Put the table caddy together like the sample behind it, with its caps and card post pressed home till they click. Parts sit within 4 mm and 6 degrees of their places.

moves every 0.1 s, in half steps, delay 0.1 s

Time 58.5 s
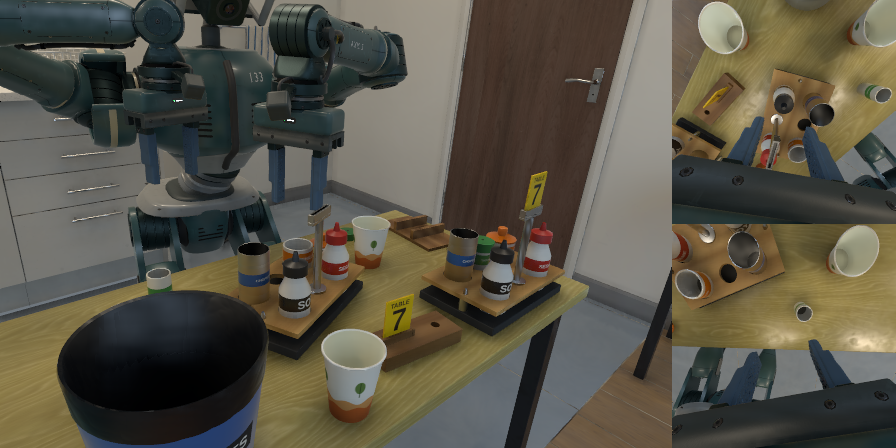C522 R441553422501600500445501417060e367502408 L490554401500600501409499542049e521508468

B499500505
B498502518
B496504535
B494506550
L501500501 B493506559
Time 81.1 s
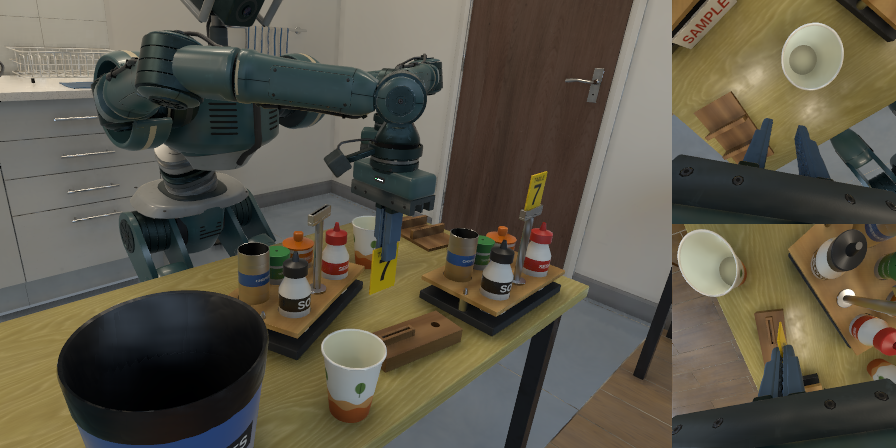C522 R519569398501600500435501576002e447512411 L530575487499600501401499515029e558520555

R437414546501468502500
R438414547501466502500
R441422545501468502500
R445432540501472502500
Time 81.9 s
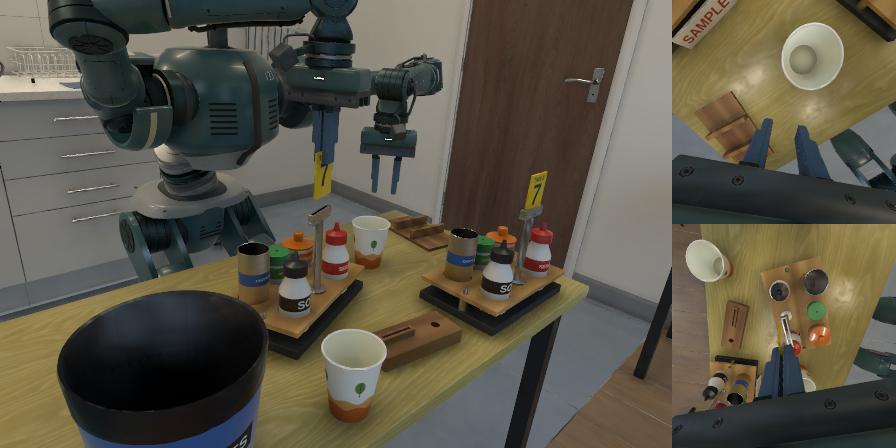C522 R497542415500600500411500545002e424496407 L530575487499600501401499515029e558520555

R500510500
hold
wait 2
R498502501
R499504503503500501500e498496501
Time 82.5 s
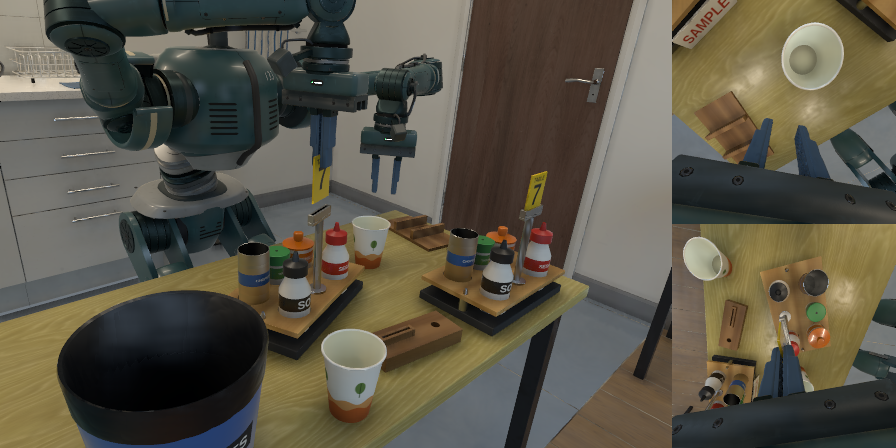C522 R497543415501600500410500544002e423496406 L530575487499600501401499515029e558520555

R499510503
R499516503503502501500
R498522501
R500522500500500500500
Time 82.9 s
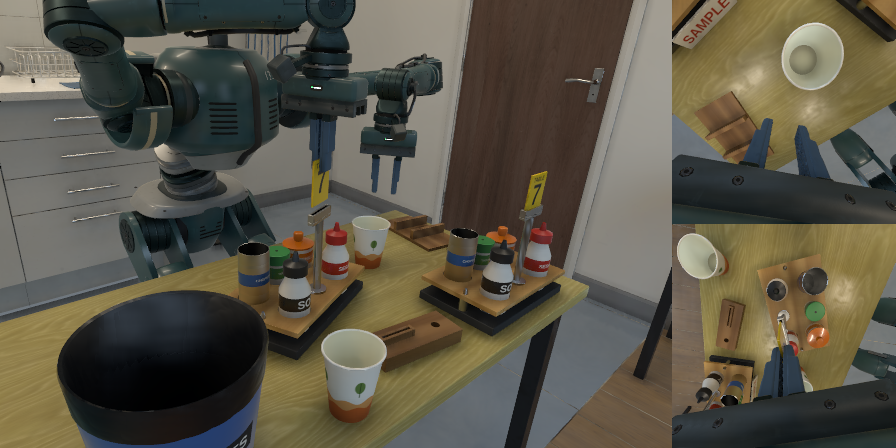C522 R497546415500600502410499544002e423497406 L530575487499600501401499515029e558520555

R500520500
R500518500
R500522500
R502524499503500501517
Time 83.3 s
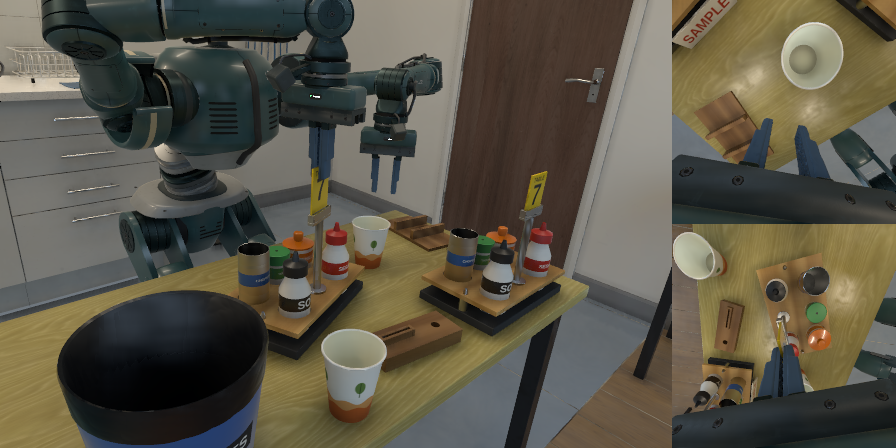C522 R497548416501600501410500544002e423497405 L530575487500600501401499515029e558520555

hold
hold
hold
hold
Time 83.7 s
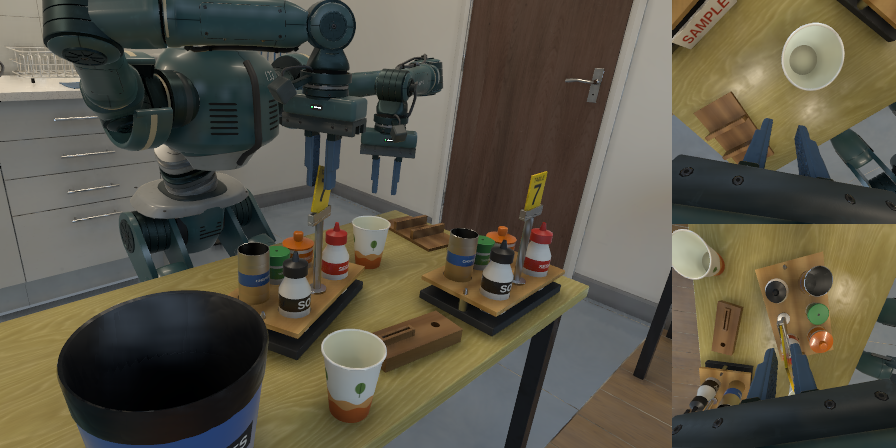C522 R497551415500600502410499545019e423499405 L530575486499600501401499515029e558520555

hold
hold
R498500501500500500481
hold
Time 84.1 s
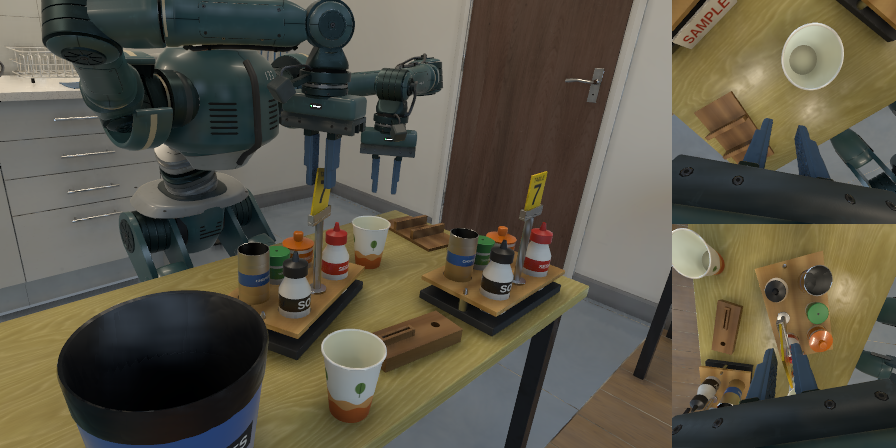C522 R497551415500600502410499544019e423499405 L530575487499600501401499515029e558520555

hold
hold
hold
hold
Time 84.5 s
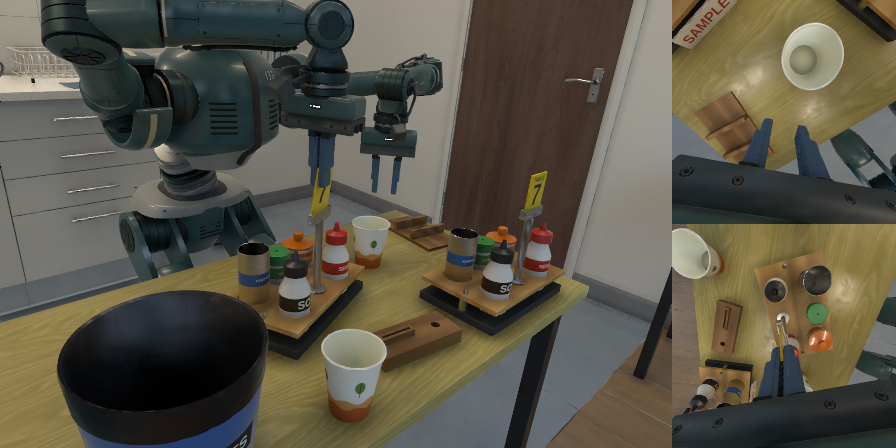C522 R497551415500600502410499544002e422499405 L530575487499600501401499515029e558520555

hold
R500498500
R500496500
R500498500
R500502500500500500517
hold
